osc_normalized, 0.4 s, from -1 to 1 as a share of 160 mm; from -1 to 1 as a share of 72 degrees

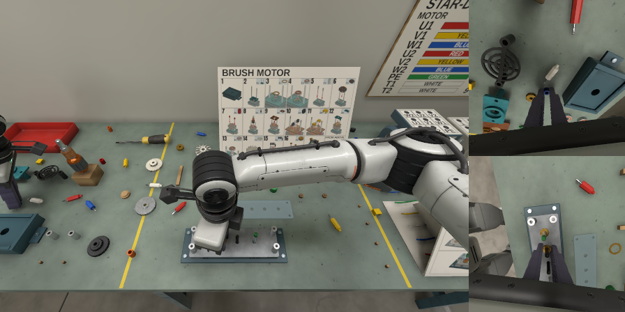R 322 29 34, 0 0 -100, 97 -26 0, 18. L 435 624 18, -19 32 -93, -86 -51 0, 12. Base. Head 0 48. Camera 148 0 530, 67 0 -74, 0 -100 0

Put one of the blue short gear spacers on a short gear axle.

[0.000, 0.000, 0.000, 0.000, 0.000, 0.000, 0.48, 0.000, 0.000, 0.000, 0.000, 0.000, 0.000, 1.00, 0.000, 0.000, 0.000, 0.000, 0.000]
